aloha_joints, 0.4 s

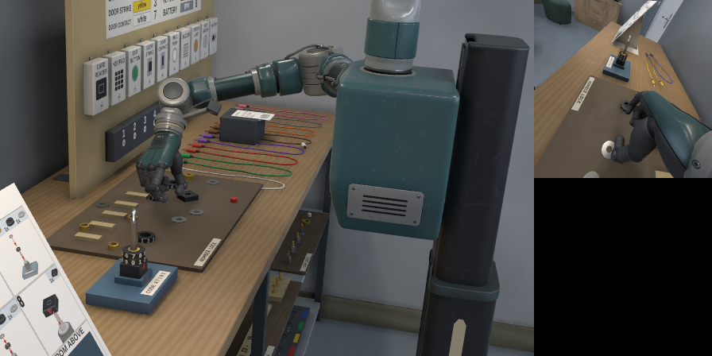R joints 81 69 -95 90 129 -70 -64, 461 -261 64, -24 9 -97, 21 98 3, 27, tips 16 18 107, 16 76 107, 6 44 74, -10 40 66, -22 39 60. Torso joints 643. Base. Camera 16 1088 605, 17 -93 -32, -98 -20 6
[1.419, 1.197, -1.657, 1.563, 2.254, -1.218, -1.122, 0.28, 0.016, 0.018, 0.107, 0.016, 0.076, 0.107, 0.006, 0.044, 0.074, -0.010, 0.040, 0.066, -0.022, 0.039, 0.060, 0.643, 0.000, 0.000, 0.000]

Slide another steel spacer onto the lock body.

[1.349, 1.145, -1.642, 1.371, 2.254, -1.353, -1.402, 0.28, 0.016, 0.017, 0.107, 0.016, 0.076, 0.107, 0.006, 0.044, 0.074, -0.010, 0.040, 0.065, -0.022, 0.040, 0.059, 0.644, 0.000, 0.000, 0.000]
